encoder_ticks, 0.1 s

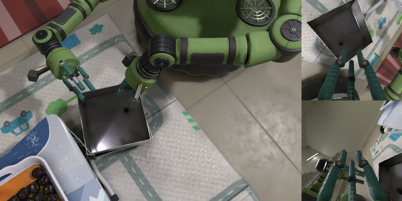R joints 5 31 20 83 127 -69 130, 519 -321 339, 63 75 21, 71 -45 -55, 29. L joints 84 -7 -94 75 -106 59 109, 478 -219 258, 22 -41 -88, 34 -82 47, 30. Torso joints 64. Camera 720 -103 1009, -29 -5 -96, -18 98 1
2104,2403,2280,2997,3491,1258,3524,29,3001,1965,973,2897,846,2718,3291,30,64

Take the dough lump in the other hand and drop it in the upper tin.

done
